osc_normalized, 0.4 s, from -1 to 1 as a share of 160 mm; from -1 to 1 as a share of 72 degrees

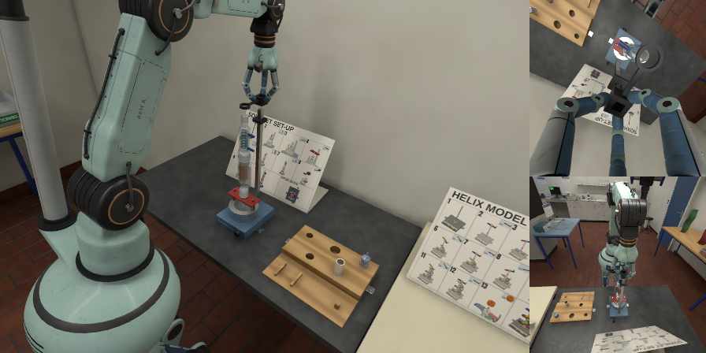R 494 51 1186, -1 1 -100, -6 100 1, 30, tips 0 -20 145, 21 12 146, -21 12 146. Base. Camera -209 -571 1551, 63 52 -58, 67 -74 5

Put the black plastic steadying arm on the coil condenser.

[0.000, 0.000, -0.045, 0.000, 0.000, 0.000, 0.79, 0.000, 0.000, 0.000, 0.000, 0.000, 0.000, 0.000, 0.000, 0.000, 0.000, 0.000, 0.000]
